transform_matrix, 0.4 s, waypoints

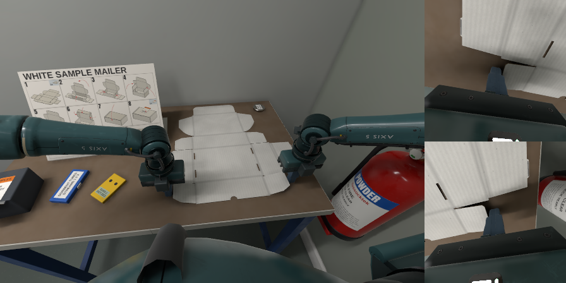R 377 -330 818, 1 -4 -100, -8 -100 4, 0. L 407 59 818, 0 3 -100, -8 -100 -3, 0. Base. Head -11 45. Camera 109 -16 1305, 70 -14 -70, -20 -98 0
right matrix: 0.997 -0.081 0.009 0.377 -0.080 -0.996 -0.038 -0.330 0.012 0.037 -0.999 0.818; gripper: 0.000
left matrix: 0.997 -0.079 0.001 0.407 -0.079 -0.996 0.028 0.059 -0.001 -0.028 -1.000 0.818; gripper: 0.000
base: 0.000 0.000 0.000
head: -0.200 0.780

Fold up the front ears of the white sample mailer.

right matrix: 0.997 -0.080 0.009 0.379 -0.080 -0.996 -0.038 -0.312 0.012 0.037 -0.999 0.842
left matrix: 0.997 -0.079 0.001 0.405 -0.079 -0.996 0.028 0.040 -0.001 -0.028 -1.000 0.843
